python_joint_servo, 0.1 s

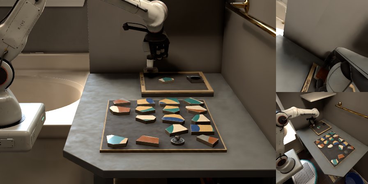R joints -20 27 87 23 66 -104, 602 340 46, 0 0 -100, 9 100 0, 26, tips 23 35 155, 24 100 157, 9 63 89, -14 60 80, -31 59 73. Torso joints 381. Base. Camera 520 -1418 535, 2 95 -32, 100 -2 0
arm.servo_j([-0.352, 0.476, 1.513, 0.410, 1.151, -1.809])
arm.gripper.move(0.026)
arm.move_thumb(0.023, 0.035, 0.155)
arm.move_index(0.024, 0.100, 0.157)
arm.move_middle(0.009, 0.063, 0.089)
arm.move_ring(-0.014, 0.060, 0.080)
arm.move_little(-0.031, 0.059, 0.073)
torso.move(0.381)
base.move(0.000, 0.000, 0.000)

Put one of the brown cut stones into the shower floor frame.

arm.servo_j([-0.352, 0.486, 1.516, 0.419, 1.139, -1.815])
arm.gripper.move(0.011)
arm.move_thumb(0.024, 0.049, 0.150)
arm.move_index(0.026, 0.085, 0.152)
arm.move_ring(-0.014, 0.061, 0.079)
arm.move_little(-0.030, 0.059, 0.073)
